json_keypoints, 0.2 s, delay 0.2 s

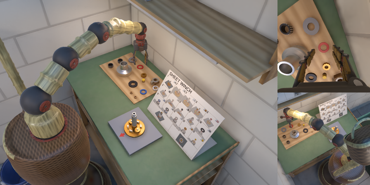R 759 380 63, 0 1 -100, 94 -33 0, 68. Base. Camera 128 -777 1104, 33 61 -72, 88 -47 0
{"arm": {"points": [758.7, 379.0, 182.9, 717.2, 394.1, 62.9, 800.7, 365.1, 62.8]}, "base": [0.0, 0.0, 0.000]}

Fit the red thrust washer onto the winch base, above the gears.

{"arm": {"points": [758.9, 380.1, 149.4, 717.3, 395.1, 29.4, 800.8, 366.2, 29.3]}, "base": [-0.1, 0.0, 0.000]}
